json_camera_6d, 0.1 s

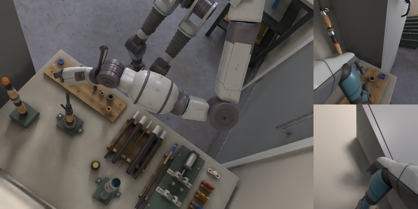R -263 -399 592, 9 99 14, -82 16 -56, 119, tips 21 -14 152, 30 130 154, 6 130 155. L -359 -129 1207, -39 -10 92, 90 -23 36, 19, tips 24 -30 134, 26 -86 135, 9 -55 93. Camera 1957, 25 -33 -91
{"right": {"position": [-0.263, -0.399, 0.592], "rotation": [0.571, 0.062, -0.818, -0.815, 0.156, -0.558], "gripper": 0.119, "thumb": [0.021, -0.014, 0.152], "index": [0.030, 0.130, 0.154], "middle": [0.006, 0.130, 0.155]}, "left": {"position": [-0.359, -0.129, 1.207], "rotation": [-0.173, -0.968, -0.182, 0.905, -0.229, 0.359], "gripper": 0.019, "thumb": [0.024, -0.030, 0.134], "index": [0.026, -0.086, 0.135], "middle": [0.009, -0.055, 0.093]}}

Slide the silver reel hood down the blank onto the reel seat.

{"right": {"position": [-0.263, -0.399, 0.592], "rotation": [0.571, 0.061, -0.818, -0.815, 0.157, -0.557], "gripper": 0.119, "thumb": [0.021, -0.014, 0.152], "index": [0.030, 0.130, 0.154], "middle": [0.006, 0.130, 0.155]}, "left": {"position": [-0.381, -0.144, 1.232], "rotation": [-0.168, -0.976, -0.136, 0.912, -0.207, 0.355], "gripper": 0.019, "thumb": [0.024, -0.030, 0.134], "index": [0.025, -0.087, 0.135], "middle": [0.009, -0.055, 0.092]}}
